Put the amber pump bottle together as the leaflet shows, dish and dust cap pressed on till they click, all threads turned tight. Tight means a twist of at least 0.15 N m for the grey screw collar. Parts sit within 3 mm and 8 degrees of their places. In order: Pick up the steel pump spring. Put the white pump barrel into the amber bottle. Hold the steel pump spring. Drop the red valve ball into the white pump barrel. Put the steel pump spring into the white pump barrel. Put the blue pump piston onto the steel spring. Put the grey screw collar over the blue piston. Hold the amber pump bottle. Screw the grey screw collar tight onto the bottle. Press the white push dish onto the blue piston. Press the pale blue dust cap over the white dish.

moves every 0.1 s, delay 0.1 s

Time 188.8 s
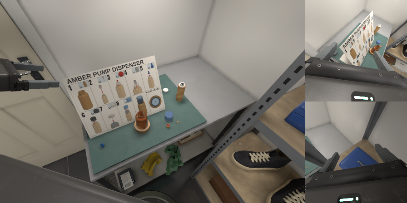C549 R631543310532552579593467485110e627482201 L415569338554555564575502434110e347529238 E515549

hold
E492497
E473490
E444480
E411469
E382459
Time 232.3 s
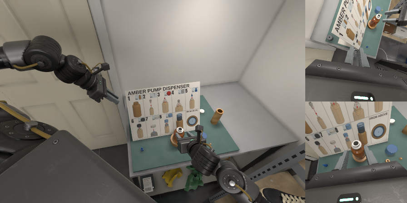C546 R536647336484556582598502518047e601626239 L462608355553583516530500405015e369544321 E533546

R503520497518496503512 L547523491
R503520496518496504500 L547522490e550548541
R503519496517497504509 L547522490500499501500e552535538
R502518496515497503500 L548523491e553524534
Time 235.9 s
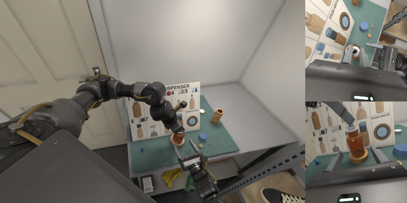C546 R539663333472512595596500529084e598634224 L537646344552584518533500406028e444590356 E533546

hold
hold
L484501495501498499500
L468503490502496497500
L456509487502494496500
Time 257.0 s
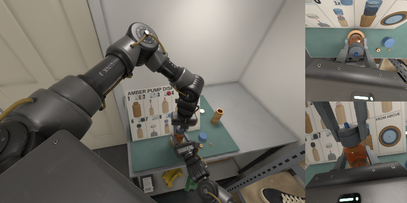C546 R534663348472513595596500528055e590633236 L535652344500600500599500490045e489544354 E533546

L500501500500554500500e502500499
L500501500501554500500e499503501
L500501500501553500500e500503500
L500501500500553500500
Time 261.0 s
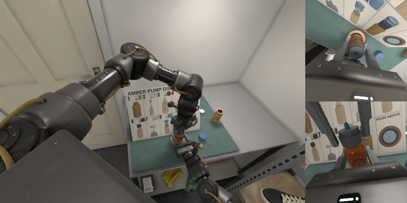C546 R534664348472513595596500528055e590633236 L535653343500600500581500558056e482559357 E533546

L500499500500445500500e500499500
L500499499500444500500e500499500
L500500500500444500500e499501500
L500500500500444499500e501497500
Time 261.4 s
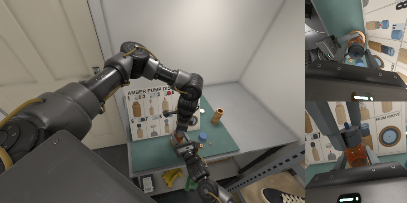C546 R534663348472513595596500528055e590632236 L535652343500600500514500599056e482558357 E533546

L500500500500444499500
L500500500500444500500e498505500
L500500500500452500500
L500500500500473500500
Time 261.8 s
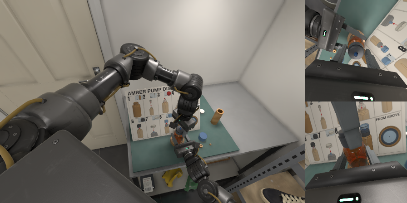C546 R534664349472513595596500528055e590633236 L535653344500600501439500579056e482560357 E533546

L500500500500491500500
L500500500
hold
L500500500500500500484
hold
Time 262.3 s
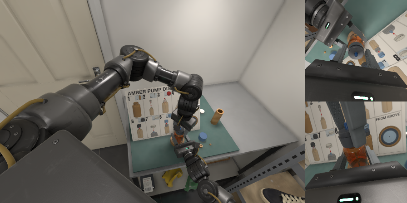C546 R534664349472513595596500528055e590633236 L535653343500600501428500569056e482561357 E533546

hold
hold
hold
hold
L500500499500509500494
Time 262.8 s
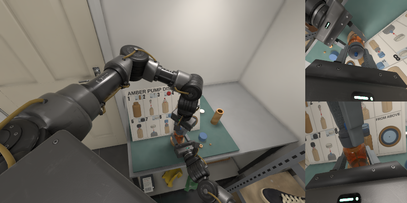C546 R534664348472513595596500528055e590633236 L535653344500600501427500569044e482561357 E533546

L500500499500529500500
L500500500500547500500e502489500
L500500500500554500500
L500500500500556501500
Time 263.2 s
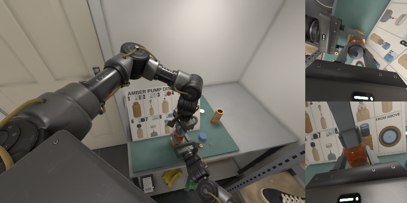C546 R534664348472513595596500528055e590633236 L535653344500600501467500594044e482559357 E533546

L500500500500555501500e506487498
L500500500500555501500
L500500500500555500500
L500500499500555500500
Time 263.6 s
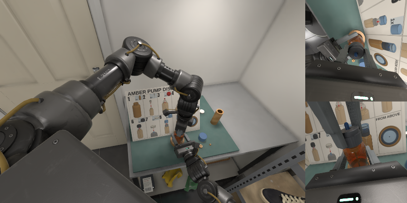C546 R534664349472513595596500528055e590633236 L536653344500600500545500589044e484554356 E533546

L500500500500555501500e507488497
L500500500500556501500
L500500500500556501500
L500500500500556500500e509486495
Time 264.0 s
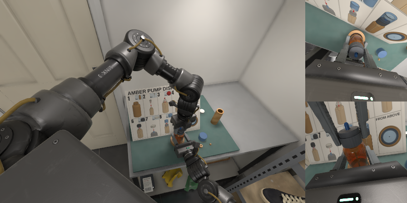C546 R534663349472513595596500528055e590633236 L535653343500600500596500529044e486549356 E533546

L499500500500556500500
L500500500501556500500e505495497
L500500500501556501500
L500500500500555501500e500502500
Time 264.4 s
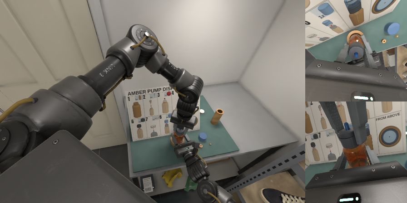C546 R534664349472512595596500528055e590633236 L535653343500600500587500451044e489545354 E533546

L500500500500555500500
L500500500500556500500e497503502
L500500500501556500500
L500500500501555500500e500499500
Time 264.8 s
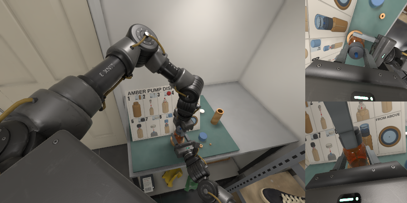C546 R534664348472512595596500528055e590633236 L535653343500600500526500403044e489545354 E533546

L500500500500556500500e500499500
L500500500500555500500e500501500
L500500500500555500500e500500500
L500500500500555500500e500500500
